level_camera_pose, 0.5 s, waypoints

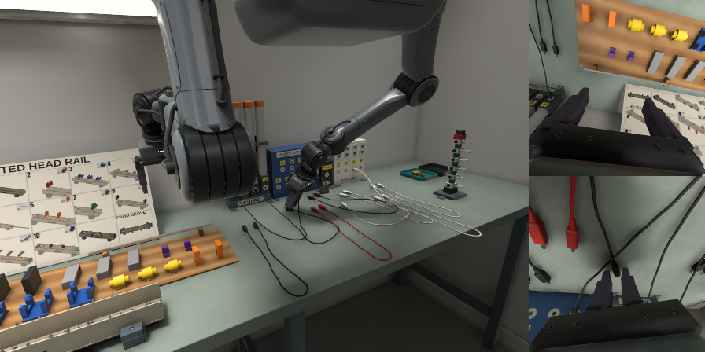R 78 396 889, -34 90 26, -60 0 -80, 20. L -274 226 673, -10 97 23, -91 0 -42, 94. Base. Camera 428, -2 31 95, 100 5 0
R520599472466590526440500420020 L432556418490597523409500458094 B500500500

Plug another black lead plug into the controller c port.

R519602473466590526440500420000
